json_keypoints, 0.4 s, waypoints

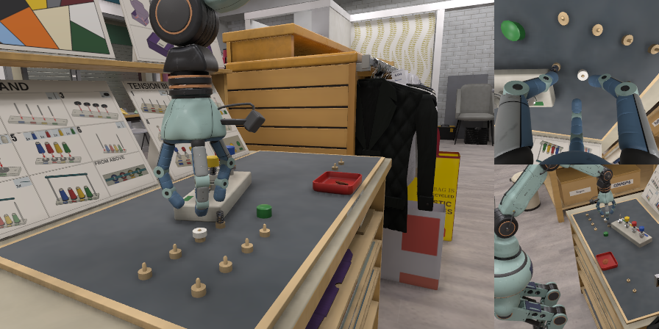R 527 128 69, 1 0 -100, 25 97 0, 51, tips 0 -40 147, 26 15 147, -27 15 147. Base. Camera 228 502 221, 48 -85 -21, -87 -49 -4
{"arm": {"points": [526.0, 128.3, 188.9, 517.8, 94.0, 68.8, 535.6, 163.0, 69.0], "thumb": [0.0, -40.5, 147.1], "index": [25.6, 15.0, 147.1], "middle": [-26.6, 15.5, 147.1]}, "base": [0.0, 0.0, 0.000]}

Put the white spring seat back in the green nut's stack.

{"arm": {"points": [520.7, 136.2, 181.2, 514.7, 112.0, 61.1, 526.6, 161.0, 61.3], "thumb": [0.0, -30.8, 146.0], "index": [17.7, 10.0, 146.0], "middle": [-18.5, 10.6, 146.2]}, "base": [-0.2, 0.1, 0.000]}
